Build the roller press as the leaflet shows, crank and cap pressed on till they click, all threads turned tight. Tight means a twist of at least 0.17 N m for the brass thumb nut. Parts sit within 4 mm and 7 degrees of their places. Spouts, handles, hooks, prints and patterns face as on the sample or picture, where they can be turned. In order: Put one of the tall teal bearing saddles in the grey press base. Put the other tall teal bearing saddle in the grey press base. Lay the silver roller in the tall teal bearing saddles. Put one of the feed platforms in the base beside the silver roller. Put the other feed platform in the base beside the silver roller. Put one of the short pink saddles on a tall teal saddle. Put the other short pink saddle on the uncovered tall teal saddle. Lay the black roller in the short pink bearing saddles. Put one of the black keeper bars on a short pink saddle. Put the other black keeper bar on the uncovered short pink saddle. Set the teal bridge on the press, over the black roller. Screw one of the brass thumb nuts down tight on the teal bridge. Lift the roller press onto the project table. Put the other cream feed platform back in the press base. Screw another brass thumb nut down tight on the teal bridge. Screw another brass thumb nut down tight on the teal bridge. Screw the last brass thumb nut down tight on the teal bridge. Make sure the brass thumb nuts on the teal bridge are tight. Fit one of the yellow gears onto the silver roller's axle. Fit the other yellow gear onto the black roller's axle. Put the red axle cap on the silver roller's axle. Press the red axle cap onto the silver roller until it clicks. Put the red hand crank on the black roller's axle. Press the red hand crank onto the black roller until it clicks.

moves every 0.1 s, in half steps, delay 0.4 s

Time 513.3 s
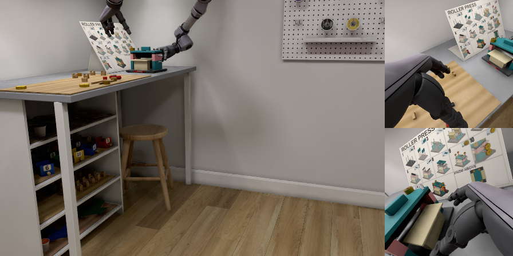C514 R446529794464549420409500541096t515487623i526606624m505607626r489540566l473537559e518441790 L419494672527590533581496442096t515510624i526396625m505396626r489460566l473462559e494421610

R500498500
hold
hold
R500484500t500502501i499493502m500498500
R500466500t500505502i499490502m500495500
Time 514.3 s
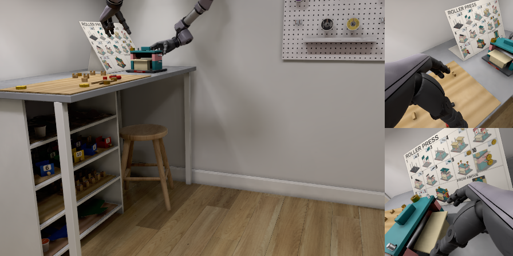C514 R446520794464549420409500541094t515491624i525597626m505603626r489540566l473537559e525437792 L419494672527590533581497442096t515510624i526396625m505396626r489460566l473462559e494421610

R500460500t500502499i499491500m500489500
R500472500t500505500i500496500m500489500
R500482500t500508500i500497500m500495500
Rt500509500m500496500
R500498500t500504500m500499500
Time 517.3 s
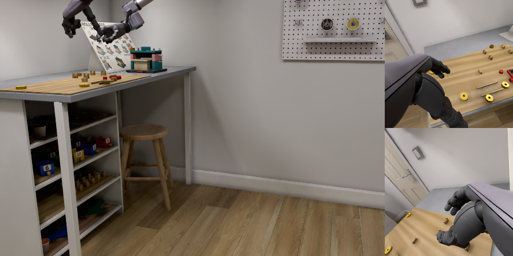C514 R394500716490549413401500512044t515517624i523576625m505576625r489540566l473538560e480421750 L405494591516590539595497469096t515510624i526396625m505396626r489460566l473462559e495421554

R476506490522484506500
R459520484534474512500
R452534481544468515500
R447542476548466515500
R445544475551466514500
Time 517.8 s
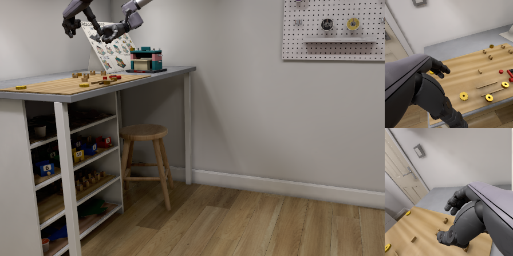C514 R393500715493553415400499508044t515517624i523576625m505576625r489540566l473538560e480422750 L405494591516590539595496469096t515510624i526396625m505396626r489460566l473462559e495421554

R447544476549466513500
R449546477548466515500
R449546477550464516500
R452546476548466515500
R453544477547468514500
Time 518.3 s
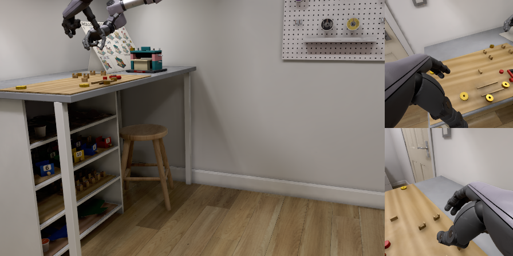C514 R380511710505582442404489476044t515517624i523576625m505576625r489540566l473538560e472437736 L405494591516591539595497469096t515510624i526396625m505396626r489460566l473462559e495421554

R460540478543470512500
R468534484535474511500
R477528489528482507500
R486522493516490503500
R493516496
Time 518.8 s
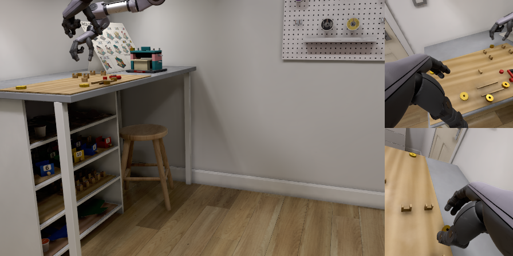C514 R367524705504599483418494443044t515517624i523576625m505576625r489540566l473538560e458450713 L405494591516591539595497469096t515510624i526396625m505396626r489460566l473462559e495421554

R499510502
hold
hold
hold
hold
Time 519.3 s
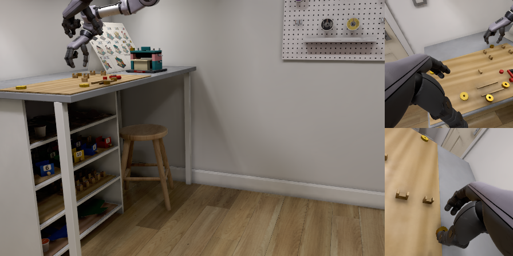C514 R362530703501600500426500433044t515517624i523576625m505576625r489540566l473538560e450453702 L405494591516591539595497469096t515510624i526396625m505396626r489460566l473462559e495421554

B502508500
B507523500
B511538500
B514547500
B514549500
B513543500
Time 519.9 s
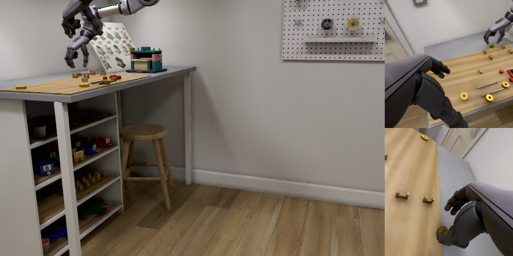C514 R362530702501600500426501433044t515517624i523576625m505576625r489540566l473538560e450453701 L405494589516590540595496469096t515510624i526396625m505396626r489460566l473462559e495421553

B509531500
B505515500
hold
hold
hold
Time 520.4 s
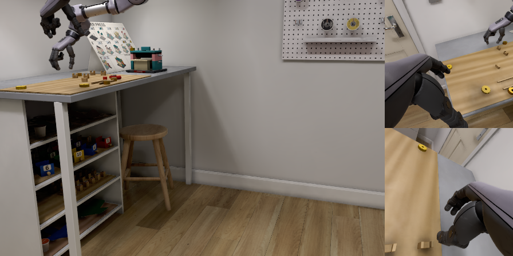C514 R352531678500600500425500433044t515517624i523576625m505576625r489540566l473538560e441453679 L395493566516591539595497469096t515510624i526396625m505396626r489460566l473462559e486421531

hold
hold
R501500507500514500500
R503498513500530500500
R508498520500548500500
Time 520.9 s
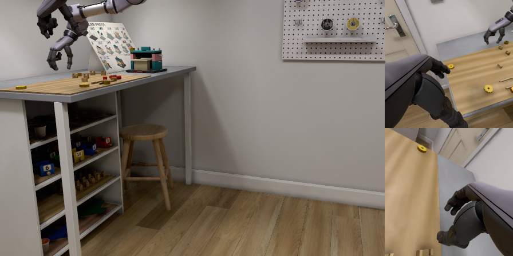C514 R351531677500600500426500433044t515517624i523576625m505576625r489540566l473538560e439453676 L394494564516590539595496469096t515510624i526396625m505396626r489460566l473462559e484421527

R509498527500562500500
R508498529500566500500
R506496528502568501500
R507498530502568501500
R508498529502568501500
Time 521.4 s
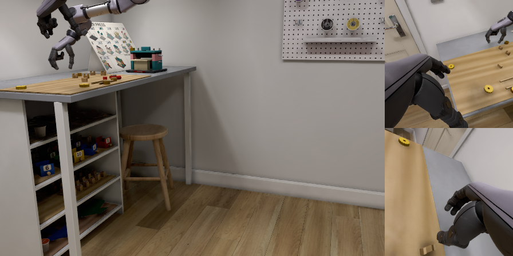C514 R352530680501600500411500455044t515517624i523576625m505576625r489540566l473538560e443452674 L394494564516590539595496469096t515510624i526396625m505396626r489460566l473462559e484421527

R507498530502568501500
R508498529502568501500
R508498529502568501500
R508498529501568498500
R507498530501570498500
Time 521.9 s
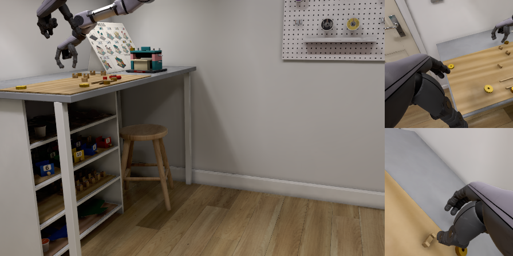C514 R354529688500600499401501516044t515517624i523576625m505576625r489540566l473538560e450452666 L394494564516590539595496469096t515510624i526396625m505396626r489460566l473462559e484421527

R506500532502570501500
R507500530502570501500
R507500530503570499500
R507500530501568498500
R507500530501566498500
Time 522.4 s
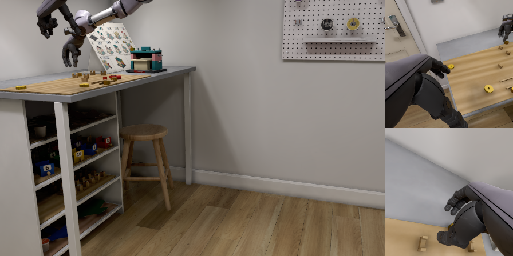C514 R356529696500600499430501571044t515517624i523576625m505576625r489540566l473538560e448452662 L394494564516591539595497469096t515510624i526396625m505396626r489460566l473462559e484421527

R506500528501562498500
R506500525501556498500
R504504520501542498500
R505510513501530498500
R502514505500516500500
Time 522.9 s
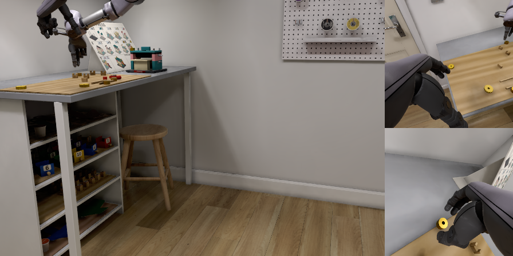C514 R358529704500600500485500599044t515517624i523576625m505576625r489540566l473538560e439453662 L394494564516590539595497469096t515510624i526396625m505396626r489460566l473462559e484421527

R502514501
R500508500
hold
hold
hold
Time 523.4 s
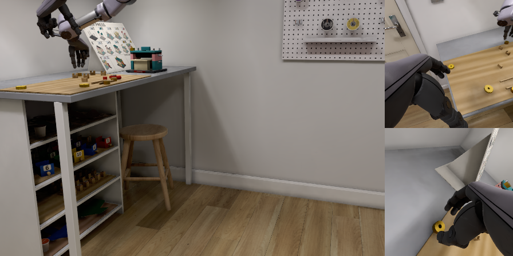C514 R359531708499600500514500599044t515517624i523576625m505576625r489540566l473538560e430453664 L394494564516590539595497469096t515510624i526396625m505396626r489460566l473462559e484421527

R500504500497500492500
R502510501495500484500
R500514504494500477500
R501518503492500471500
R499520502493500479500
R502524501495500487500
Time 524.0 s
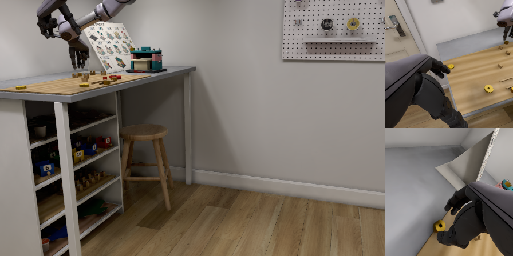C514 R359532708502600499514501599044t515517624i523576625m505576625r489540566l473538560e428453664 L394494564516590539595496469096t515510624i526396625m505396626r489460566l473462559e484421527

R504526502
R502522501499500497500t500502500i500499500m500498500
R500516500t500506500i500495500m500495500
R500512500m500495500
Rt500505500i500496500m500495500
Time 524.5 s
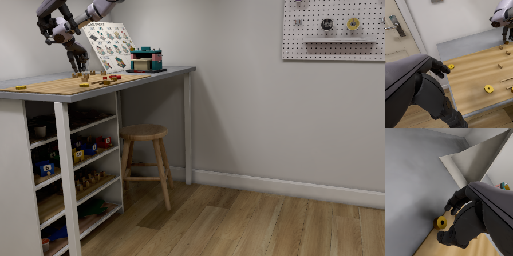C514 R360537708521598494515503599044t515517624i523576625m505576625r489540566l473538560e417452667 L394494564516591539595497469096t515510624i526396625m505396626r489460566l473462559e484421527

Rt501504500i500496500m500495500
Rt501505500i500496500m500495500
Rt501506500i500496500m500495500
Ri500496500m500495500
Rt502507500i500496500m500495500
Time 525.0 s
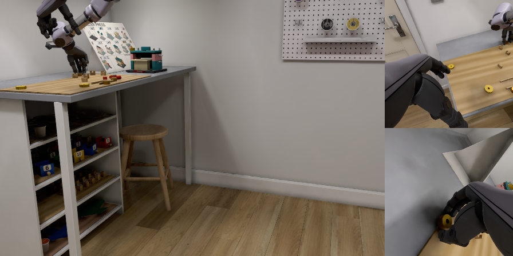C514 R360541708522597493515504599035t514521624i523572625m505571625r489540566l473538560e414451667 L394494564516590539595497469096t515510624i526396625m505396626r489460566l473462559e484421527

Rt502508499i500496500m500495500
Rt502509499i500496500m500495500
Rt502509499i500495500m500495500
Rt502506499i500499500m500499499
R502502501t502512497i500497499m500497498r500500498l500500499
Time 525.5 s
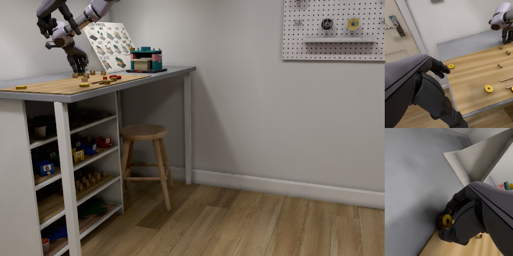C514 R360541708522597493515504599026t513523625i522565625m505563625r489540566l473538560e414451667 L394494564516590539595497469096t515510624i526396625m505396626r489460566l473462559e484421527

R500502500500500500500t503518495i500495498m500494497r500500497l500500497
Rt503519495i499493498m500493497r500500497
R500500500i499491497m500491496r500500497l500500497
Rr500500497l500500498
Rt502515497i499492498m500492497r500500497l500500498
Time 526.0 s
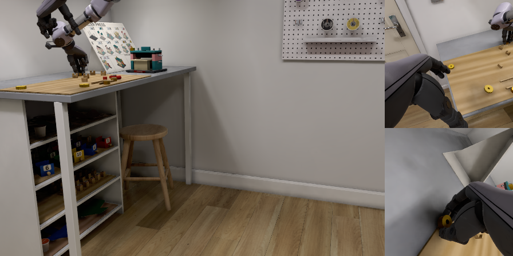C514 R360541708522597493515504599021t514525625i522563626m505560625r489541566l473538559e414451667 L394494564516591539595497469096t515510624i526396625m505396626r489460566l473462559e484421527

R500498500t501513497i500494498m500494498r500500497l500500498
R501482498r500501497l500501498
R501462498r500501497l500501498
R500440500l500501498
R499422502i499493498m500493497r500501498
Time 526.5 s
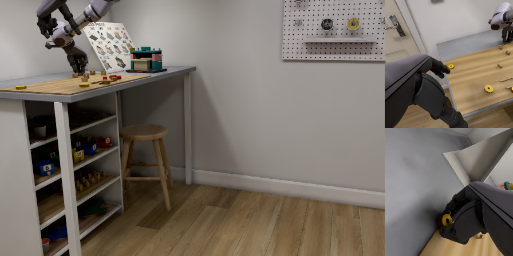C514 R360541708522597493515504599019t514527624i522563625m505559625r489541561l473538555e413451667 L394494564516590539595497469096t515510624i526396625m505396626r489460566l473462559e484421527

R499412502t502515496i499492498m500492497l500501499
R500412500t502517495m500492496r500501499l500501499
R500420500i499491497m500491496l500501499
R500428500
R498440499
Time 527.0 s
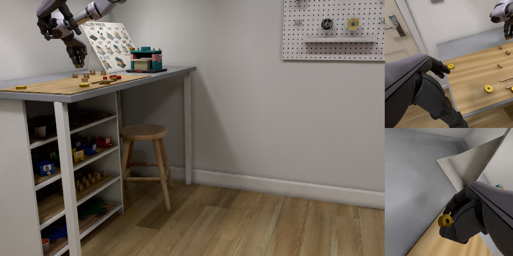C514 R360529708521597493515504599019t514527625i522563625m505560626r488542556l473539552e420452666 L394494564516590539595496469096t515510624i526396625m505396626r489460566l473462559e484421527

R498454499
R500466500
R499478502
hold
hold
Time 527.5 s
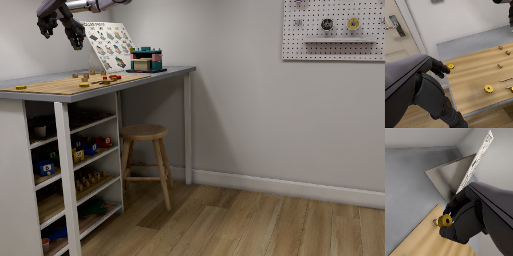C514 R360509708521597493514504599019t514527624i522563625m505559625r488543555l472540551e425453665 L394494564516590539595496469096t515510624i526396625m505396626r489460566l473462559e484421527

R500500500
hold
B500499499
B499499492
B497497480
B494496465
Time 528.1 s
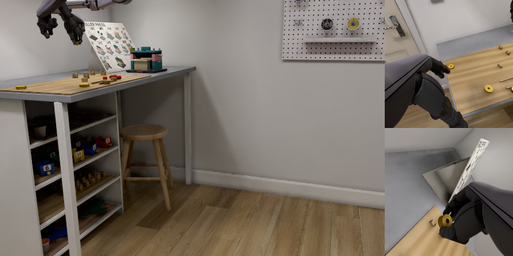C514 R360504708522597493515504599019t514527624i522563625m505559625r488543555l472540551e425453665 L394494564516590539595497469096t515510624i526396625m505396626r489460566l473462559e484421527

B492494452
Rt501517495 B490492441
B489491433
B488491427
B488492427
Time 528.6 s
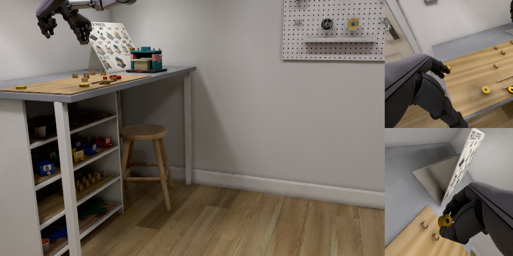C514 R369503715521597491522504597019t514527624i522563625m505559625r488543555l472540551e429453667 L393494569519590538592497462096t515510624i526396625m505396626r489460566l473462559e481421526

B488491427
B490492433
B491493439
B492494449
B494495464
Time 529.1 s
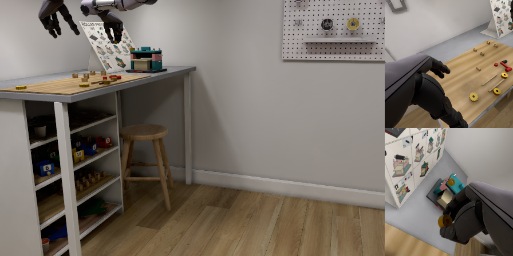C514 R405504733518597486546504589019t513527624i522563625m505559625r488543555l472540551e450453671 L391494585528591532580496439096t515510624i526396625m505396626r489460566l473462559e465421522

B496497477
hold
hold
hold
hold
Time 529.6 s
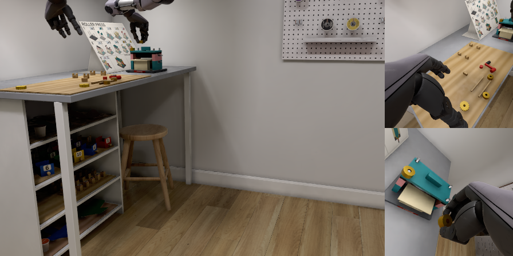C514 R434504740515597483562504578019t513527624i522563625m505559625r488543555l472540551e468453670 L392494598534590526567496426096t515510624i526396625m505396626r489460566l473462559e452421521

hold
R500496504490490497500
R502492510480480495500
R505488518469468491500
R506492519459456489500
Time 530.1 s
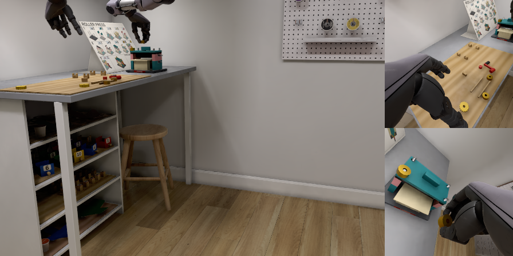C514 R434504740515597483562504578019t513527624i522563625m505559625r488543555l472540551e469453670 L392494598534590526566497425096t515510624i526396625m505396626r489460566l473462559e451421521

R507494521454450489500
R507498521453448490500
R507498521453448495500
R506498519453448495500
R506500519453446497500
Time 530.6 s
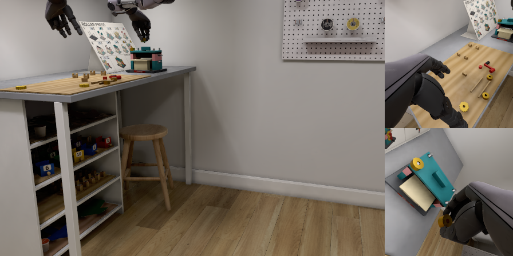C514 R436502743529589464540523589019t513527624i522563625m505559625r488543555l472540551e469452678 L392494598534590526566497425096t515510624i526396625m505396626r489460566l473462559e451421521

R505500518455448500500
R507500517454446502500
R507500517455444505500
R508500515456446507500
R510498516457446510500
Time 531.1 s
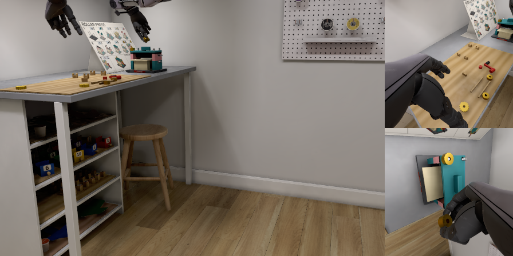C514 R439501747555567451499560580019t513527624i522563625m505559625r488543555l472540551e467449691 L391494598534590526566497425096t515510624i526396625m505396626r489460566l473462559e451421521

R510500516458446513500
R508500515459444515500
R509500513460444518500
R511498514459446520500
R513498515461446521500
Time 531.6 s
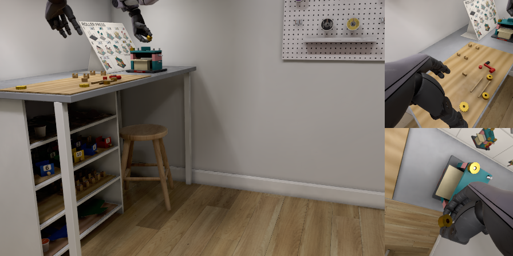C514 R442500752575552460463584540019t513527624i522563625m505559625r488543555l472540551e464445700 L392494598534590526566497425096t515510624i526396625m505396626r489460566l473462559e451421521

R510496516463446524500
R513498513465446530500
R515496514467448531500
R514496516468448533500
R514496516469448536500
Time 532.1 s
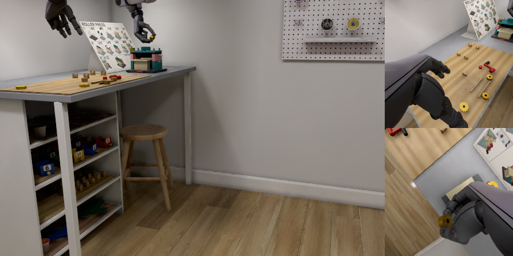C514 R444500757582555482442580483019t513527624i522563625m505559626r488543555l472540551e463441708 L392494598534590526566497425096t515510624i526396625m505396626r489460566l473462559e451421521

R516496517472450538500
R519496516473450540500
R518496518474450543500
R518496518478452545500
R520496519481452548500
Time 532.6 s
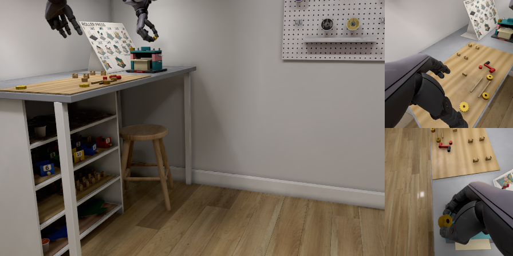C514 R448500761566575499443549434019t513527624i522563625m505559626r488543555l472540551e468438714 L392494598534590526566497425096t515510624i526396625m505396626r489460566l473462559e451421521

R520498519482454549500
R518500518486458547500
R515502514490466542500
R511510510494476530500
R508518506497486516500
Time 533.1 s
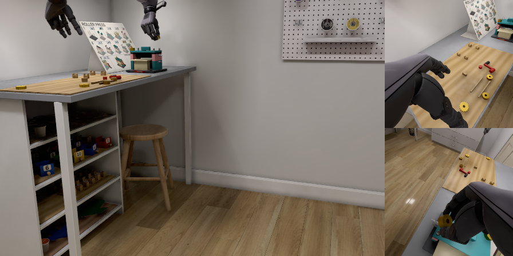C514 R451500766528596503469513406019t513527624i522563625m505559625r488543555l472540551e477435720 L392494598534590526566497425096t515510624i526396625m505396626r489460566l473462559e451421521

R501518503499494506500
R500516500
R500510500
hold
Rt503514497i499493498m500492496
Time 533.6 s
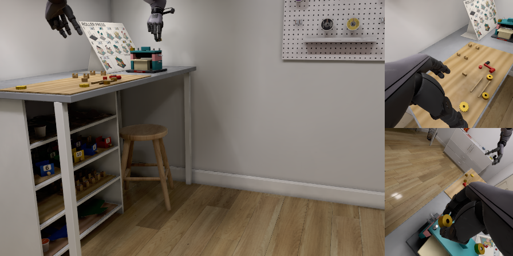C514 R453502769500600500490500401019t513527624i522563625m505559625r488543555l472540551e482431724 L391494598534591526566497425096t515510624i526396625m505396626r489460566l473462559e451421521

Rt502512498m500493497
hold
Ri500494498
hold
R497500501
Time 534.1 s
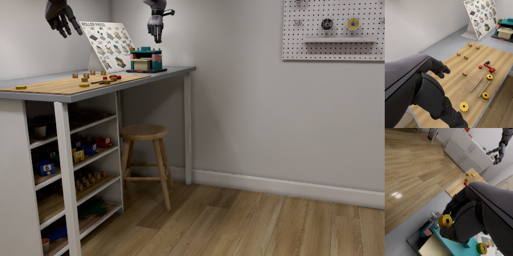C514 R453504769500600500490500401019t514527625i522563625m505559625r488543555l472540551e480431724 L392494598534590526566497425096t515510624i526396625m505396626r489460566l473462559e451421521

hold
hold
R500498500
hold
R500502500
